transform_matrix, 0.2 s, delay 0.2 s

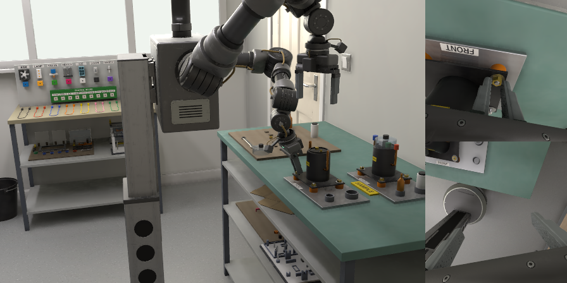R 389 -302 392, 0 0 -100, 50 -87 0, 110. L 466 44 49, 34 1 -94, -3 100 0, 17. Base. Camera -136 -1605 666, 16 95 -28, 98 -18 -3
right matrix: 0.867 0.497 0.001 0.389 0.497 -0.867 -0.001 -0.302 0.000 0.001 -1.000 0.392; gripper: 0.110
left matrix: -0.940 -0.034 0.340 0.466 -0.031 0.999 0.013 0.044 -0.341 0.002 -0.940 0.049; gripper: 0.017
base: 0.000 0.000 0.000

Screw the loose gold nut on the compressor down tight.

right matrix: 0.867 0.498 0.002 0.389 0.498 -0.867 -0.001 -0.301 0.001 0.002 -1.000 0.392
left matrix: -0.807 0.513 0.293 0.466 0.485 0.858 -0.168 0.043 -0.338 0.006 -0.941 0.049; gripper: 0.010
